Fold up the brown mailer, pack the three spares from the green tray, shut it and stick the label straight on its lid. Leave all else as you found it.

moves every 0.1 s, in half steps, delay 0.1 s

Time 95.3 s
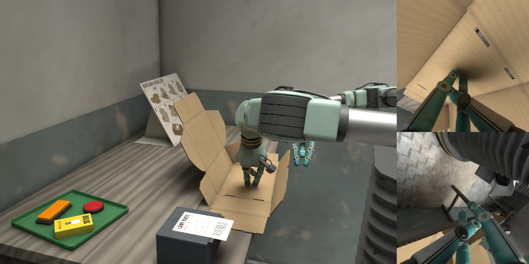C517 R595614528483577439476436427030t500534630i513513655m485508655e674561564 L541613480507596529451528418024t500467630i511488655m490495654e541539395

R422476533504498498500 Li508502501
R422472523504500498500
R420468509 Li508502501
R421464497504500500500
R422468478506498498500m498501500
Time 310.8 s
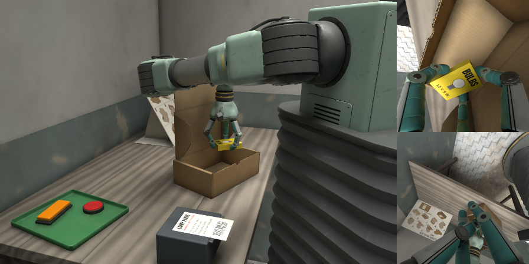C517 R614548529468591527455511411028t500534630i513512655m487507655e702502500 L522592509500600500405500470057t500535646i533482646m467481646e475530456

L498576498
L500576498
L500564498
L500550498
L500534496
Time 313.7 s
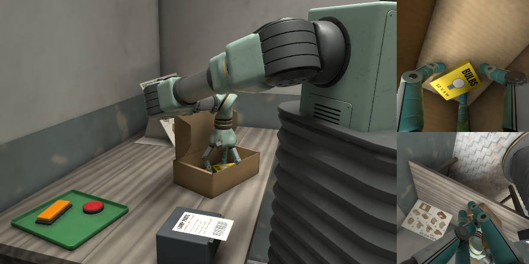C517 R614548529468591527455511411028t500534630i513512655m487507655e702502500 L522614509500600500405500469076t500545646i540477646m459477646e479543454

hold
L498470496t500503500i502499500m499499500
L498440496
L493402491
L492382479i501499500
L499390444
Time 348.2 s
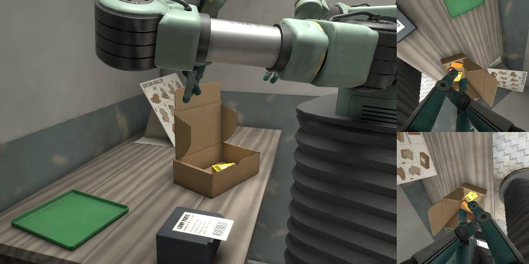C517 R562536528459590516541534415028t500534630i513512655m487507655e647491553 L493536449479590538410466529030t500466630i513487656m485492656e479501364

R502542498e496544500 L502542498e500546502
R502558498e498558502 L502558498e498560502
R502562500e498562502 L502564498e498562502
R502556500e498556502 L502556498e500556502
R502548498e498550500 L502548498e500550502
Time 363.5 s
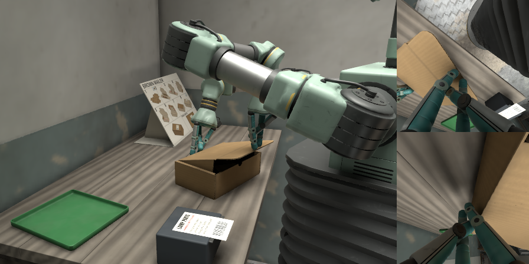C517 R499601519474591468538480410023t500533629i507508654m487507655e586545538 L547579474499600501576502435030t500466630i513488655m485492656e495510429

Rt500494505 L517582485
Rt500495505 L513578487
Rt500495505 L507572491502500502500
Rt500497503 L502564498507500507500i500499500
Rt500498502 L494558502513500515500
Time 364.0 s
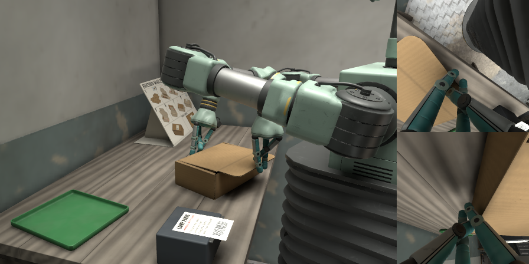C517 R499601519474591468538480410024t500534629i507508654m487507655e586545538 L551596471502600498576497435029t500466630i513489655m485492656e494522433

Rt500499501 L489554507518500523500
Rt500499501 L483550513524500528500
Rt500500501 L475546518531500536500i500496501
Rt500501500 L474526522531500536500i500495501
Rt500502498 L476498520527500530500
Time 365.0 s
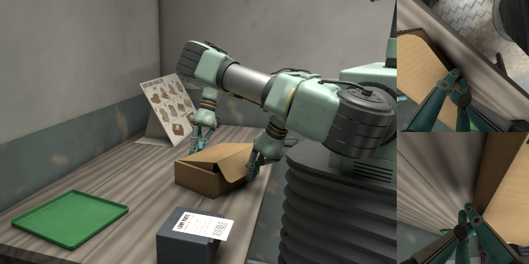C517 R499602519473591469538480410025t500535628i507508654m487507655e585545538 L544603477472593524570537439028t500466630i512491655m485492656e502518442

L474444520504498506500
L474450522500500502500i501492501e481476469
R504500496t500502497 L472456522496498494500e475486464
L476468520484500481500i501494500
L481486514475498470500i499497499
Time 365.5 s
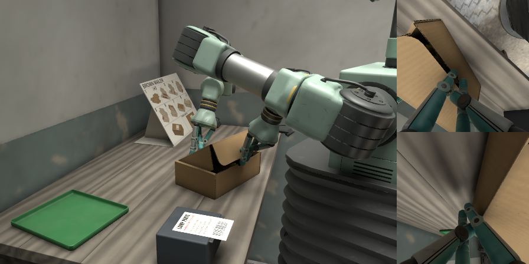C517 R499602519474591469538481410025t500536627i507508654m487507655e585545538 L540593481470592526569540440031t500466629i513485656m485492656e500511437

Rt500501498 L491504507471500464500t500501501i497499499
L500520498473500466500i502501500
Rt500501499 L504528496480500474500i504501501
Rt500500501 L505532494487500483500i505501501
Rm497502501 L504526496491500491500i504501501
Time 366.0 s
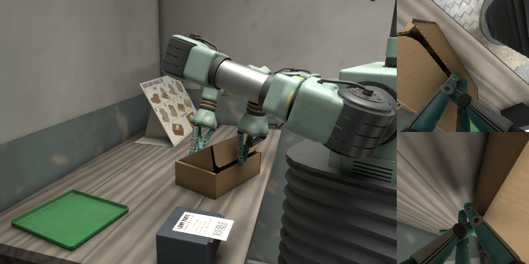C517 R499602519474591469538481410025t500536626i507508654m487507655e585545538 L538595482489599509575514435028t500468631i508487655m485492656e494516432

Rt500501499 L502516496t500498498i503501500
hold
Rm496502501
L500498500t500497497i502499500
Li502499500
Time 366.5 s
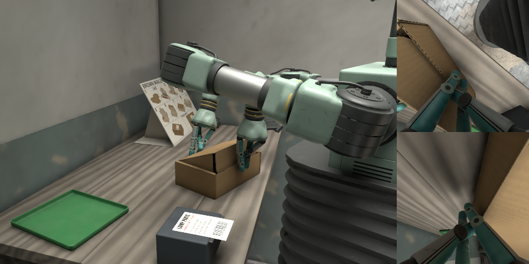C517 R499602519474591469538481410027t500536627i507508654m484509656e585545538 L539598481493600506575509435026t500468631i509490655m485492656e494520432

Rm498501500 L502496498i503498501
L509494491t500497497
L519486482
L519462482t500497497i504497501
Rm498501500 L515432487i504497501
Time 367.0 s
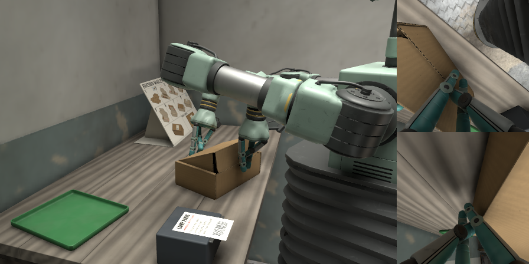C517 R499602519474591469539480410027t500537626i507508654m485508656e585545538 L541598480493600506575509435029t500465629i511489655m485492656e494520432

Rt500501499 L506402496t500500501i504498501
L500388500t500502502i504498501
Rm495503501 L491392511i503498501
L484410519500498500500i502499500
L471444537502498502500
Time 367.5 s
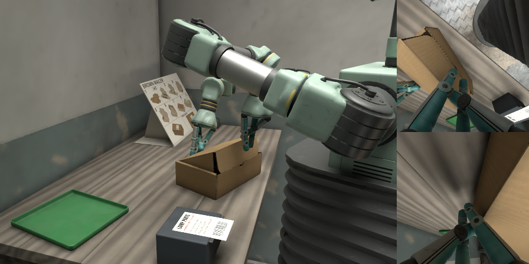C517 R499602519474591469539481410025t500537626i507508654m488506655e586545538 L541579480493600506575509435032t500466629i515486656m485492656e496508429

L460474553502500504500
L451498564504500506500i503499500
L449506566504500506500i502499500
Rt500500501 L456514556i503498501
Rt500498503 L471520541504500504500i504497501
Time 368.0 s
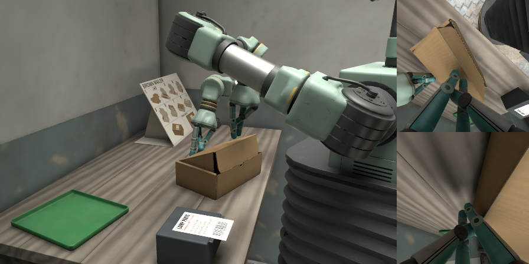C517 R499602519474591469539481410026t500538625i507508654m487507655e586545538 L532575491491599508576512436028t500466630i510489655m485492656e498504430

Rt500496504 L489534517i505497501
Rt500497503 L506544500
Rt500497503 L515550487
Rt500495505 L517550485e491540509
Rt500494506 L517552485i503498501e491542509
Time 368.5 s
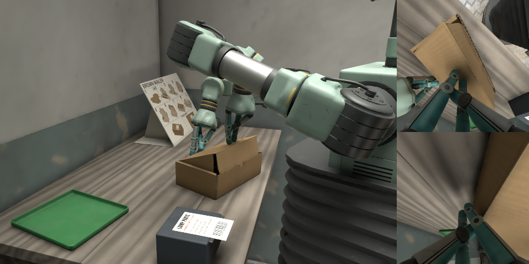C517 R499602519474591469539481410026t500537627i506508654m487507655e586545538 L531582494489599509575514436029t500466630i511489655m485491656e498508432

L513548489e493542511
Rt500494506 L509540491m499502500
L507534493i503498501
L506528496i502499500
Rt500494506m497501501 L504524496
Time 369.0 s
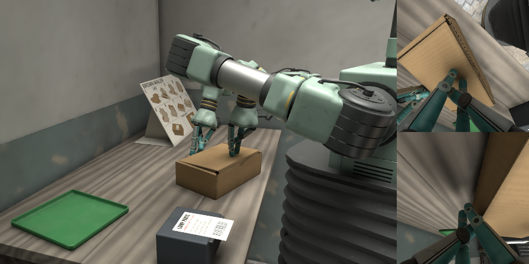C517 R499602519474591469539480410025t500536628i506508654m487507655e586545538 L533592493490599509575514436032t500466630i515486656m484491656e496515434

Rt500493507m496502501 L502516496m499502500
Rt500492507m497502501 Li502499500
Rm496502501
Rt500492507m498501500 Li503498501
Lm498502500
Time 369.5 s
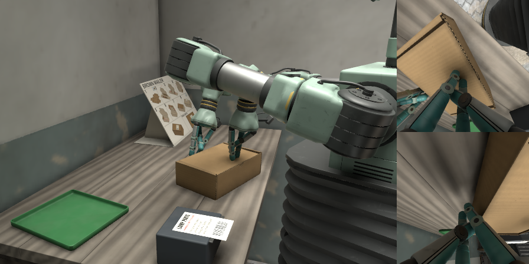C517 R499601518474591469539480410027t500535628i507508654m482509656e586545538 L533594492489599509575514436028t500466630i510489655m485491656e496517435

hold
R498496500m498501500 L500494498i503498501
R494484502m497502501 L500478498i503498500m498502499
R490472505m497502501 L495458492
R490462505500498502500t500499501 L488442481m501500500
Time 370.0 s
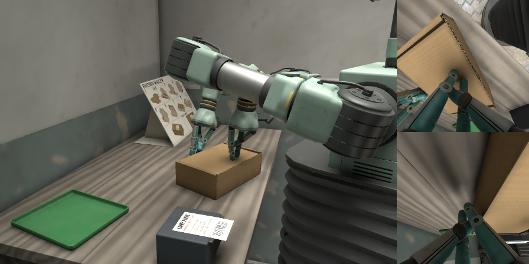C517 R499601519474591469539481410021t500530633i507507654m486507655e585545538 L533593492490599509575514436030t500466630i513488656m484493655e496517435

R492448503t500501499m497502501 L477434466i502499500m501499500
R496432500m497502500 L466432453
R498430498t500502499 L464442455m501499500
R500452498 L475462468i504498501
Rt500502498m498501500 Li504498501
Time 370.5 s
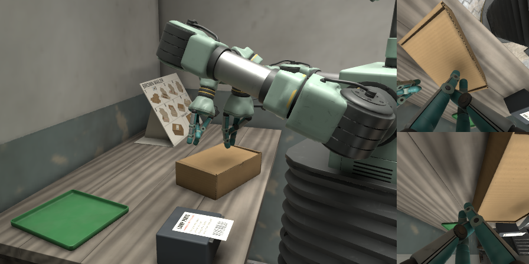C517 R497590520473591469540481410023t500532632i507507654m486507656e584538537 L527581486490599509576514436027t500466630i509490655m484492655e493508425

Rt500502498
Li504498501
Rm496502501 Li504498501
Rm496502501 L502498498t500501501i500500499
Lt500515512i507496501m492495502
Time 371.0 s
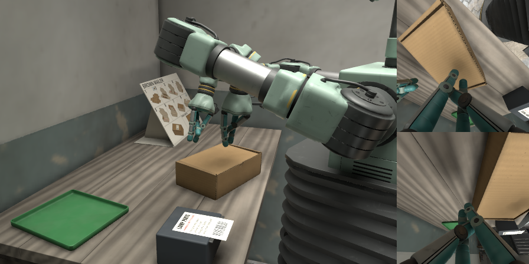C517 R497588520473591469540481410022t500533630i507508654m488506655e584537537 L527580485490599509576514436030t500466630i513488656m484492655e493507423

Rm496503501 Lt500546524i527486501m473484501
Rm498502500 Lt500576524i543479498m462477497
Rm498502500 Lt500596507i549476492m456474491
Rm497501500 Lt500570496m468481491
Rm496502501 Lt500539492i524488492m477487492
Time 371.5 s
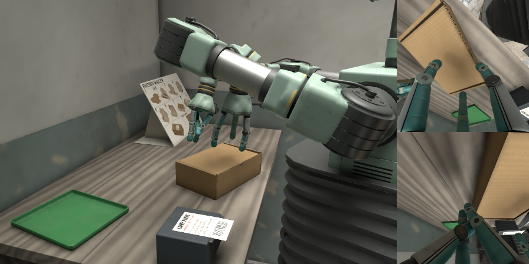C517 R497588520473591469540481410022t500533630i507508654m488506655e584537537 L527580485490599509576514436104t500554655i554468654m445468653e493507423

Rm496502501 Lt500517494i512494495
Li506497497
R510494499500504498500m496502501 L500496496502498500500t500501498i499501499m502501499
R543478510500526494500 L489490489508494495500t500489499i490506499m510505499
R580458523497550488500m497502500 L476482478517488493500t500488499
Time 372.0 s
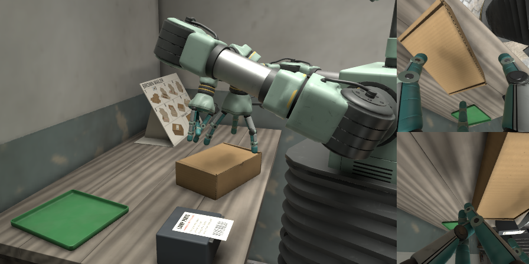C517 R498588520474591469539481410024t500533630i507508654m486507656e584537537 L526580485490599509576514436142t500580647i569460647m431461648e493507423

R611442535497570484500m497502501 L465478471525482488500t500489499i491505499m508505499
R623438536493576485500m498501500 L463474465527480488500t500493499i491505499m509505499
R624436538493580485500m500500499 L461476465527480486500t500495500i490506500m510506500
R622440538491580487500m502499499 L459474465527480484500t500495500i489506500m510506500
R622438538491580487500 L459476467527480482500t500494500i489506500m511506500
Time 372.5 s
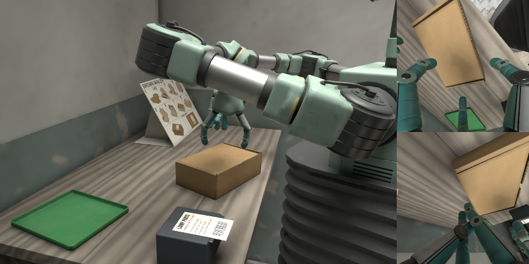C517 R519577528470593480490476403025t500533630i507508654m484508655e604531548 L520575479496597525584517449108t500564646i553470646m447469647e485510408

R622440538491580489500 L459476467527480482500t500493500i489506500m510506500
R622438538491580493500 L461476467527480482500t500492500i489506500m510506500
R622438538490582495500 L461476465527480482500t500492500i490506500m510506500
R622438538490582497500 L461474465524482480500t500491500i490506500m510506500
R622438538488580499500 L461474467524482480500t500491500i490506500m510506500
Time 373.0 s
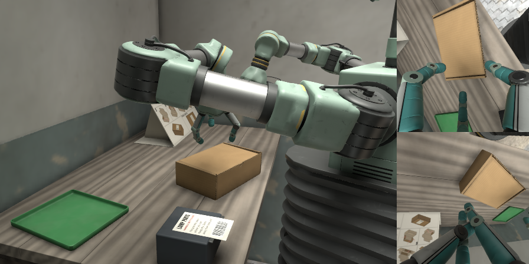C517 R544565536467594492438472426025t500533630i507508654m485508655e629525554 L511570474503590543592513464078t500553646i537478647m462478647e479518387

R622438538488580501500 L459476467524482480500t500489500i490506500m510506500
R622440538488580503500 L459476467524482478500t500488500i490506500m511506500
R624440538488580505500 L459476467524484478500t500488500i491506500m511506500
R617442536488576505500 L461476469524484478500t500488500i496503500m505503500
R584458525490554505500 L472482476t500488500i496502500m504503500
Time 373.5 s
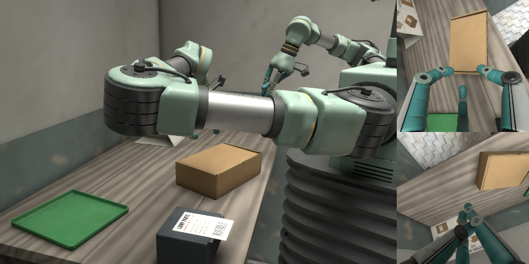C517 R568553545463593505410466474025t500533630i507508654m485508655e653522553 L503566468510581558597504477045t500536647i524487647m476486647e479526367

R545476512494530502500 L485490487509494491500t500494500i499500500m501501500
Lt500498499i493504498m507504498
Lt500497500i499501500m501500500
R500498500 Lt500497500i497501499m503501499
Lt500494499i495503498m506503498
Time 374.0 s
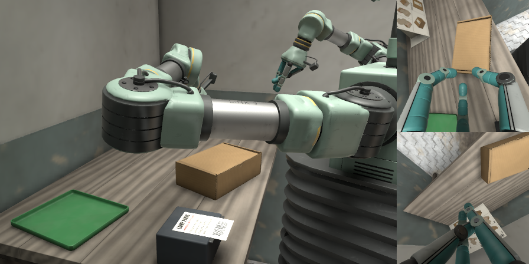C517 R576549548463593508407464492025t500533630i507508654m485508655e662523551 L500564466512577563598500481031t500527646i519489646m481489646e480530360

Lt500501500i500499500m499500500
L504496496t500499500i503499501m497499501
R502496498 L506498496t500500501i504498502
hold
L504498498
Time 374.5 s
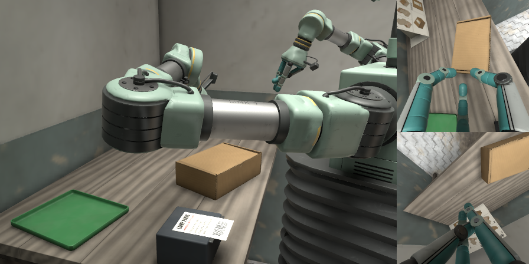C517 R577549548463593508407464492025t500533630i507508654m485508655e662522551 L501564465512577563598500481031t500525646i520489646m480489646e480529360

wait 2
B499499503
B496495510
B490490522
B485483534
B480478545
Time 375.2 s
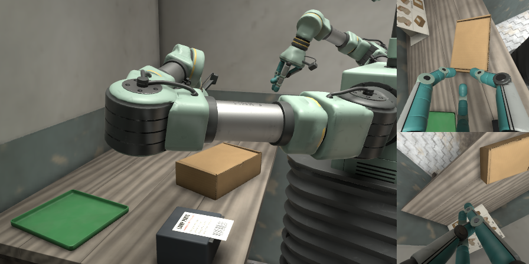C517 R575549547463593507407464489025t500533630i507508654m485508655e661522552 L501564463511577563599499484032t500524647i521488647m479488647e484529357

B476472555
B472468564
B469463572
B467460578
B466458583
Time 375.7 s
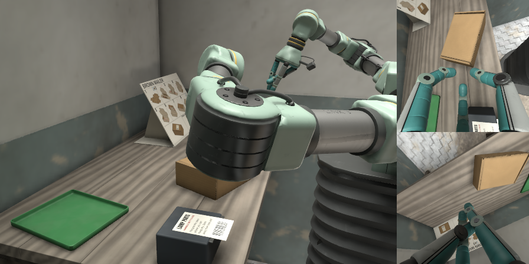C517 R569549541462593500411464472025t500533630i507508654m485508655e652522563 L513564444498577564600500503032t500524647i521488647m479488647e516529336

B465457586
B464456587
B464457586
B465458582
B467461578
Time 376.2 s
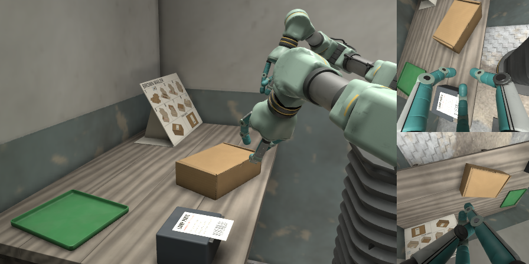C517 R562549530464593489423464447025t500533630i507508654m485508655e634522575 L536564421480577561595500532032t500524647i521488647m479488647e570529319

B470464572
B473468564
B477472555
B481478545
B485484534
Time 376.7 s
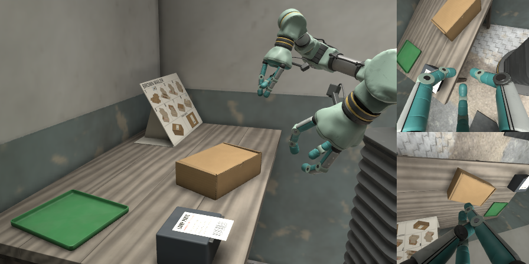C517 R558549520468593481438464430025t500533630i507508654m485508655e618522581 L559564408466577554585500553032t500524647i521488647m479488647e616530317

B490490521
hold
hold
hold
hold
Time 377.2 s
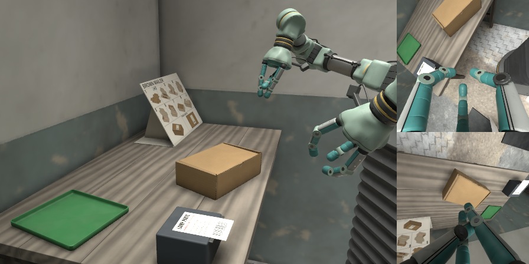C517 R558549517469593478443464426025t500533630i507508654m485508655e613522581 L566564405462577552581500559032t500524647i521488647m479488647e629530318

hold
hold
R504502502 L504502502
R502516500e496518496 L502516500e496518502
R500534498e496536496 L500536500e496538502
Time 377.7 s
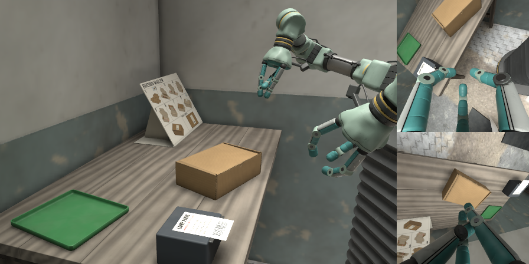C517 R558549517469593478443464426025t500533630i507508654m485508655e613522582 L566564405462577552581500559032t500524647i521488647m479488647e629529318

R502552498e496554496 L500554500e496556502
R502560498e496562498 L502560500e496564502
R502560500e496560498 L502558500e498560500
R502550500e496554498 L504548500e498554500
R502532500e496538496 L502532500e498540502
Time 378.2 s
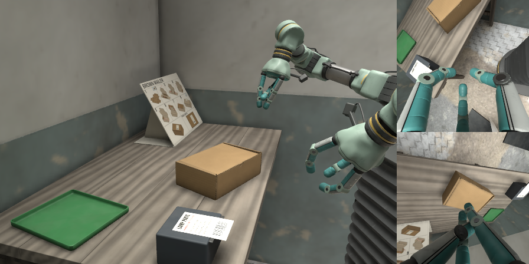C517 R557559516469593479443464426025t500533630i507508654m485508655e613532582 L566574405462577552581500559032t500524647i521488647m479488647e629539318

hold
hold
hold
hold
hold
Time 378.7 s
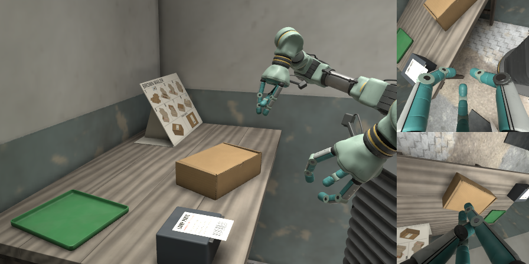C517 R557563516469593479443464426025t500533630i507508654m485508655e613537581 L566578405462577552581500559032t500524647i521488647m479488647e629544318

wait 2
L504498502502500500500
L507496509506502500500
L512494519512504497500
L515492533520508496500
L520488543528510494500e498512500
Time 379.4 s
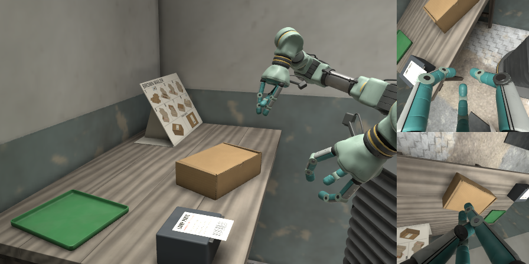C517 R557564516469593479443464426025t500533630i507508654m485508655e613537581 L567578407464575555581497558032t500524647i521488647m479488647e629545318

L522482552536510493500
L525474558541510491500
L525464564549508490500e496530500
L523456564557506487500e498530500
L519444563563502487500e500532498
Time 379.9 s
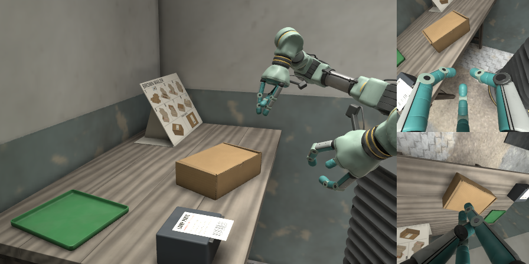C517 R557564516469593479443464426025t500533630i507508654m485508655e613537581 L571573419472559576584477549032t500524647i521488647m479488647e628549318

L510436553569498484500e500538498
L500426544573492482500e498544502
L486424527575484480500e504548498
L471424510576476478500e506548500
L457432492574468474500e508550499
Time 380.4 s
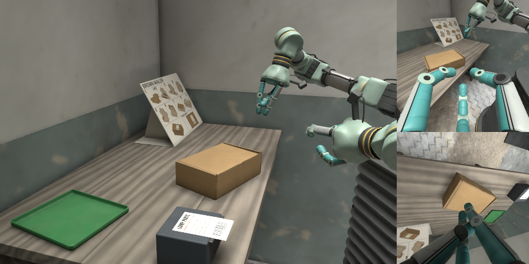C517 R557563516469593478443464426025t500533630i507508654m485508655e613537581 L572559429473520594578447534032t500524647i521488647m479488647e629555317

L442442475572462470500e508550499
L430460456565456466500
L421482440561450463500
L416502427555448459500e512548501
L419526420547446456500e512544501
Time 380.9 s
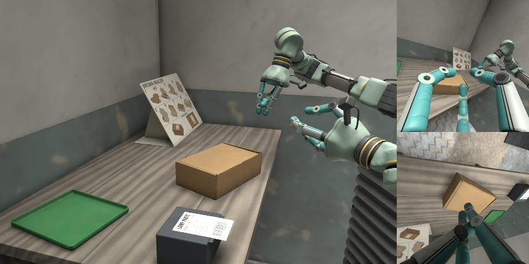C517 R557564516469593479443464426025t500533630i507508654m485508655e613537581 L558549422447486584554418520032t500524647i521488647m479488647e631564317

L425546416538446455500e512544503
L435566415530448453500e514540501
L445580416524450454500e514536501
L457588421518454454500e512534503
L470590428514458457500e512528501
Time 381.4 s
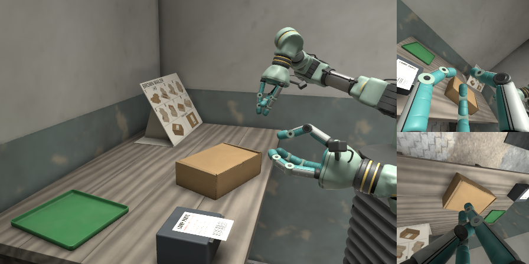C517 R557564516469593479443464426025t500533630i507508654m485508655e613537581 L542560404417490555519402511032t500524647i521488647m479488647e634573317

L483588437509464459500e512526501
L492580447505470463500e508522503
L499570458503476470500
L501556468502482476500
L502542478500486482500
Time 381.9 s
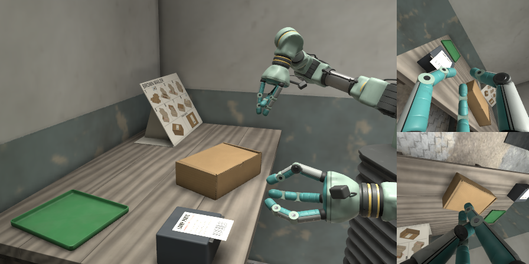C517 R557564516469593479443464426025t500533630i507508654m485508655e613537581 L538578392407511534490401506032t500524647i521488647m479488647e637578317

L503524486499492488500
L503510492
L502500498500498498500
L502498498
hold
hold
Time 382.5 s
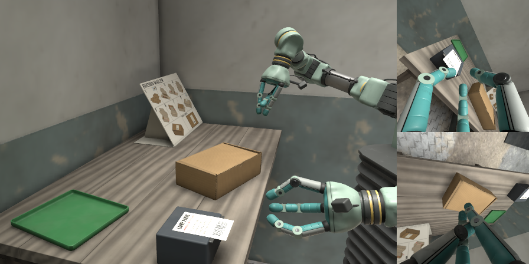C517 R557564516469593479443464426025t500533630i507508654m485508655e613537581 L538583389406518530483402506032t500524647i521488647m479488647e638578317

hold
hold
hold
L500498500
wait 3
L498502500
L482528505
L461562513
